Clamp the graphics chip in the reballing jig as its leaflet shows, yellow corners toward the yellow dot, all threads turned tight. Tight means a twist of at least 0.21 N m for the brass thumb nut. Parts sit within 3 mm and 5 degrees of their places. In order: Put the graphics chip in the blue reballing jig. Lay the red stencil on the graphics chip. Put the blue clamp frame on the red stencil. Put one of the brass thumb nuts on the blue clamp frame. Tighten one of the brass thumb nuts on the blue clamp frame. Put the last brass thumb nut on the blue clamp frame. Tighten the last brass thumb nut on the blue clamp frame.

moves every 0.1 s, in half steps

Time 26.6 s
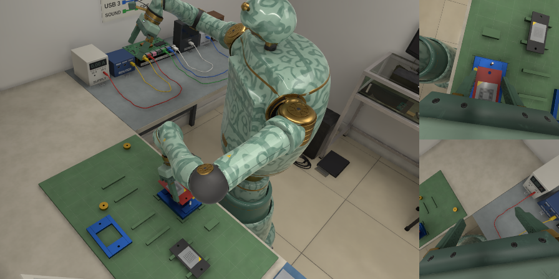C543 R450662542454586480461500592110e510652605 L508721415531590470431499428055e519648370

L502516500
L502514500
hold
hold
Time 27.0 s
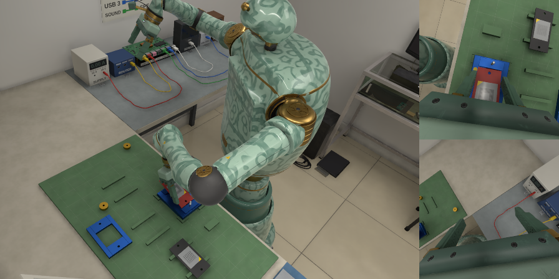C543 R450662542454586480461500592110e510652605 L508724415531590470431499428055e519650371

L500500500
hold
hold
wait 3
L500498500495500495500
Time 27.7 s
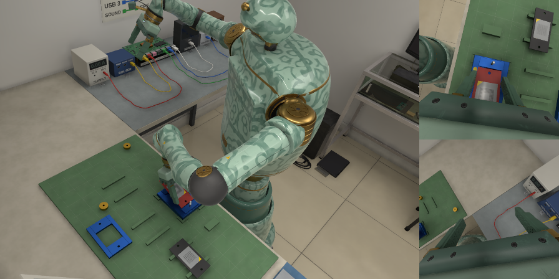C543 R450662542454586480461500592110e510652605 L508724415531590470431499428055e519650371

L498496500491498492500
L496496501490498490500
L498496502490500490500
L500498500491500492500
